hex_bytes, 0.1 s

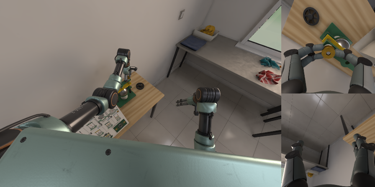R 328 579 275, 14 96 26, -98 11 13, 126, tips 0 -75 146, 12 74 147, -12 74 147. L -108 611 533, 0 100 0, -16 0 -99, 22, tips 0 22 128, 12 -18 130, -12 -17 130. Base. Camera 842, 0 85 53, 100 0 0

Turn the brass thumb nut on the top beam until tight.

8008008008008008000008008008008008008008008008008027FF7FC802800A8BF17800800800800800800800800800800800800
